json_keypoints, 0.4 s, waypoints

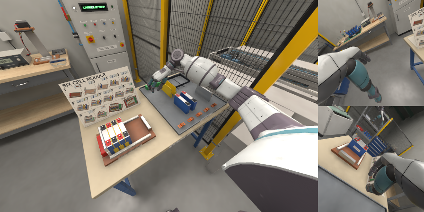R 719 -303 158, 15 25 -96, -11 97 23, 30, tips 21 33 154, 30 83 155, 6 83 155. L 456 519 330, 1 0 -100, -94 -34 -1, 119, tips 21 13 152, 30 -130 154, 6 -130 154. Base. Head -28 46. Camera 168 -38 618, 61 -33 -72, -47 -88 0
{"right": {"points": [700.1, -332.8, 272.4, 721.4, -327.5, 151.8, 716.0, -278.8, 163.5], "thumb": [21.3, 32.5, 153.5], "index": [30.2, 83.4, 154.6], "middle": [5.6, 83.2, 154.7]}, "left": {"points": [455.2, 519.3, 450.1, 390.8, 495.0, 329.7, 521.4, 542.7, 330.4], "thumb": [21.4, 13.5, 151.9], "index": [29.9, -129.6, 153.6], "middle": [5.8, -130.1, 154.5]}, "base": [0.0, 0.0, 0.000], "head": [-0.488, 0.802]}

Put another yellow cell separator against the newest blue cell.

{"right": {"points": [773.6, -457.6, 238.8, 806.4, -470.9, 121.5, 801.7, -421.4, 125.1], "thumb": [21.4, 32.5, 153.5]}, "left": {"points": [455.4, 519.4, 449.7, 390.8, 495.1, 329.4, 521.4, 542.7, 330.0], "thumb": [21.3, 13.5, 151.9]}, "base": [-0.2, -0.2, 0.000]}
